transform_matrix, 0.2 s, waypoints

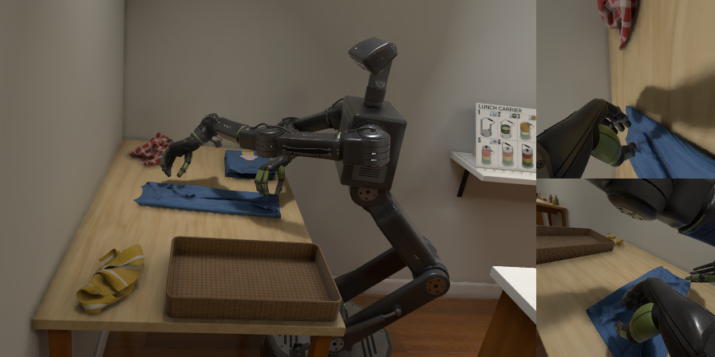R 312 55 62, -7 42 -90, 83 53 18, 28, tips 15 25 125, 21 68 126, 4 68 126, -12 69 122, -28 71 109. L 662 6 64, 11 66 -74, -93 33 16, 28, tips 15 -25 124, 21 -68 126, 4 -69 125, -13 -69 122, -28 -71 109. Base. Camera 353 1556 722, -1 -93 -38, -99 -4 13
right matrix: -0.558 0.827 -0.074 0.312 0.735 0.533 0.420 0.055 0.387 0.180 -0.905 0.062; gripper: 0.028; thumb: 0.015 0.025 0.125; index: 0.021 0.068 0.126; middle: 0.004 0.068 0.126; ring: -0.012 0.069 0.122; little: -0.028 0.071 0.109
left matrix: -0.355 -0.929 0.108 0.662 -0.671 0.333 0.662 0.006 -0.651 0.163 -0.741 0.064; gripper: 0.028; thumb: 0.015 -0.025 0.124; index: 0.021 -0.068 0.126; middle: 0.004 -0.069 0.125; ring: -0.013 -0.069 0.122; little: -0.028 -0.071 0.109
base: 0.000 0.000 0.000

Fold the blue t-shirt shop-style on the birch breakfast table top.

right matrix: -0.563 0.824 -0.058 0.313 0.766 0.547 0.337 0.053 0.310 0.145 -0.940 0.092; thumb: 0.015 0.026 0.125
left matrix: -0.341 -0.936 0.086 0.661 -0.769 0.330 0.548 0.005 -0.541 0.120 -0.832 0.093; gripper: 0.029; thumb: 0.015 -0.026 0.124; ring: -0.013 -0.068 0.121
